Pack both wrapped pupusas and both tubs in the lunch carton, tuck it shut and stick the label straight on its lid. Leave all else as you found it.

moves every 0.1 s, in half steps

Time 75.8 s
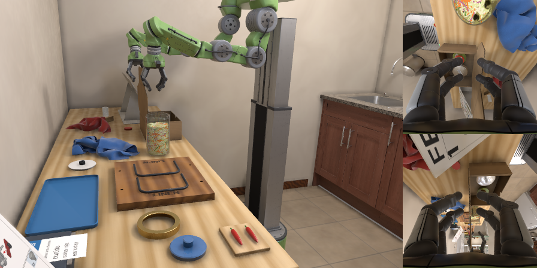C516 R416550680514588455596500529026t519479647i518521647m482520647r482479647e483508716 L448549595495598518405501468026t518521647i518479647m482479646r482520646e523509610

L440496480
hold
L504498503499500504500
hold
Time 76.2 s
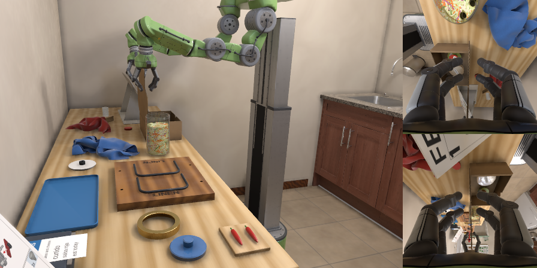C516 R416550680514588455596500529026t519479647i518521647m482520647r482479647e483508716 L442549593494598519404500471026t518521647i518479647m482479646r482520646e517506607

hold
hold
hold
L498502500
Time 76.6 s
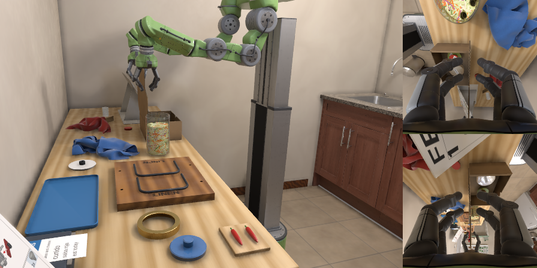C516 R416550680514588455596500529026t519479647i518521647m482520647r482479647e483508716 L442549593494598519404500471026t518521647i518479647m482479646r482520646e517507607

L498502500
hold
hold
hold
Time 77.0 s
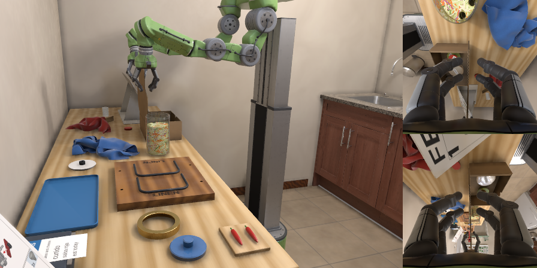C516 R416550680514588455596500529026t519479647i518521647m482520647r482479647e483508716 L442550593494598519404500471026t518521647i518479647m482479646r482520646e516507607

hold
R505518493 L504518503
R508538483t500504500i500497500m500497500r500503500 L505536505t500497500i500503500m500502500r500498500
R511546479t500506500i500495500m500495500r500505500 L505546507t500495500i500505500m500504500r500496500
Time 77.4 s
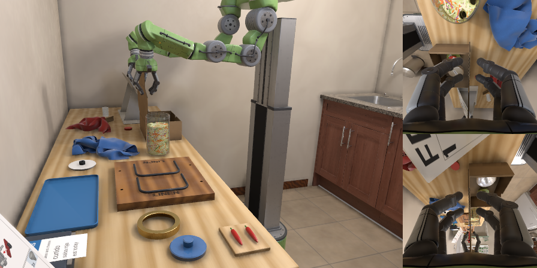C516 R417555678514588455596500529022t519481647i518520647m482519647r482480647e484511715 L442555594494598519404500471023t518519647i518480647m482480646r482520646e517509608

R509542481t500506500i500495500m500495500r500505500e501534492 L505542505t500495500i500505500m500504500r500496500e500518502
R508536489t500501500i500498500m500498500r500502500e499530496 L506536503t500496500i500505500m500504500r500496500
R505528497t500505498i500494498m500493498r500506498 L506526501i500502500m500501500r500498500
R504514501t500501500i500498500m500498500r500502500 L504514501t500494498i500508497m500508498r500492498
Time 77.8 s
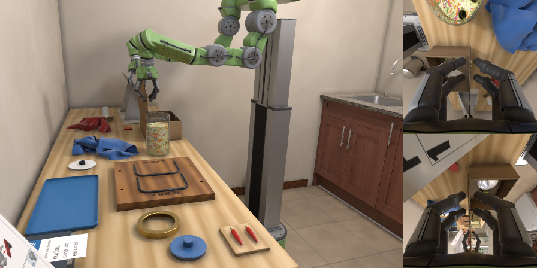C516 R417562676514588455596500529011t519487646i518514646m482513646r482486646e485517714 L443562594494598519404500471013t518514647i518485647m482484646r482515646e518514608

Rt500504499i500495499m500495499r500505499 L502504500t500499500i500502500m500501500r500499500
Rt500507497i500490496m500490496r500510496 Li500499501m500501501r500500501
Rt500502501i500499501m500499501r500501501 Lt500499501i500499501m500500501r500500501
Rt500502502i500499502m500499502r500501502 Lt500496500i500504500m500504500r500496500
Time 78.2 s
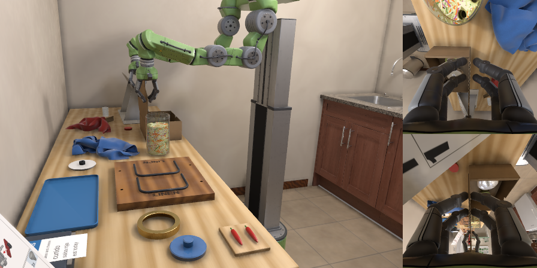C516 R417562676514588455596500529003t519490646i518510645m482509646r482490645e485517714 L442562594494598519404500471008t518512647i518487646m482487647r482513647e518514608

Rt500499501i500501501m500500501r500499501 Lt500495500i500505500m500505500r500495500
Rt500507497i500489496m500488496r500511496 Lt500495500i500505500m500505500r500495500
Rt500513494i500481491m500481491r500519491 Lt500495500i500505500m500505500r500495500
Rt500513494i500482492m500481491r500519492 Lt500500499i500500499m500505500r500495500
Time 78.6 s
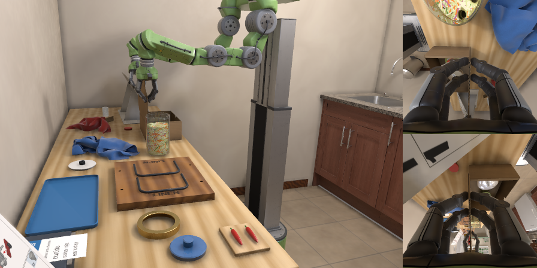C516 R417562676514588455596500529000t519493646i518506645m482506646r482493645e485517714 L442562594494598519404500471001t518507647i518491647m482491647r482508647e518514608

Rr500518492 Lt500497498i500505498m500504498r500496498
Lt500491496i500513494m500511494r500489494
Rr500517491 Lt500486494i500519491m500518491r500483491
Lt500486493i500520490m500519490r500481490
R504498503500502500500 L504498501500496500500
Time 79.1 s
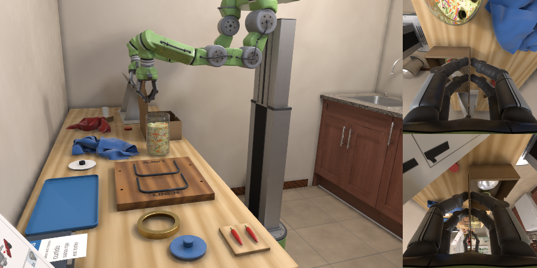C516 R417562676514588455596500529000t519493646i518506645m482506646r482493646e485517714 L442562594494598519404500471000t518506646i518492646m482493646r482506646e518514608

R510498503500516500500 L512498504500484500500
R518498504500530500500 L517498506500470500500r500483491
R523498505500538500500 L523498509500462500500
R526498504498540500500 L523498511500460500500
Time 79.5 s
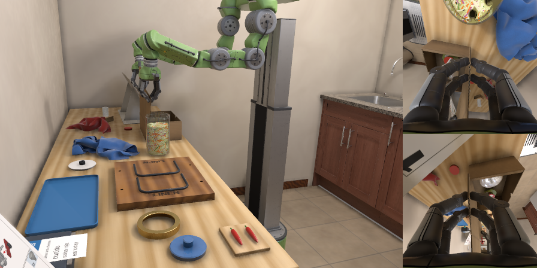C516 R420562676504588453600500508000t519492646i518506645m482507646r482493645e492521716 L445562595490598517413499451000t518506646i518493646m482493646r482506646e522518610

R524498501498540500500 L520498513500460500500
R522498499500538500500 L518498513500460500500
R523500497500538500500 L518500515502460500500
R525500495498540502500 L518500517502460502500
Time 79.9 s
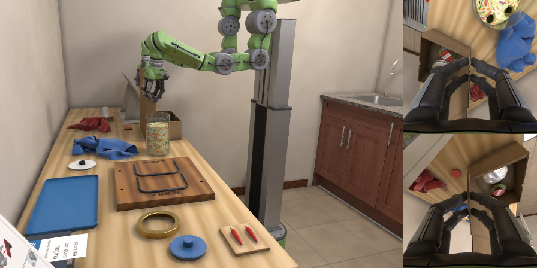C516 R424563676490588454598501480000t519492646i518506645m482507646r482493645e503526717 L449562598485598513431499428000t518507646i518493646m482493646r482506646e527523613

R525500495498540502500 L518500517500462502500
R527500494498538502500 L520500519499462504500
R527500494497538504500 L519500521499462504500
R527502492497538506500 L517502521501462504500
